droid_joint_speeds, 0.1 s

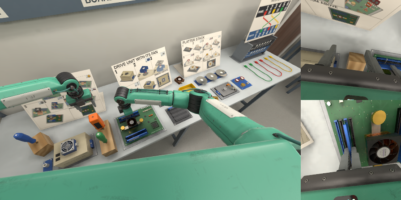R joints 56 6 -84 84 56 -88 -31, 508 87 907, 0 0 -100, -95 -31 0, 5. L joints 82 57 -103 106 -101 73 -110, 541 313 998, 0 1 -100, 31 -95 -1, 70. Torso joints 799. Base. Camera 129 -7 1580, 58 -8 -81, -13 -99 0

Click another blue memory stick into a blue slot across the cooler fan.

[-0.05, -0.01, -0.03, -0.08, -0.04, 0.07, -0.04, 1.00, 0.00, 0.00, 0.00, -0.01, 0.00, 0.00, -0.01, 0.37, 0.000, 0.000, 0.000, 0.00]
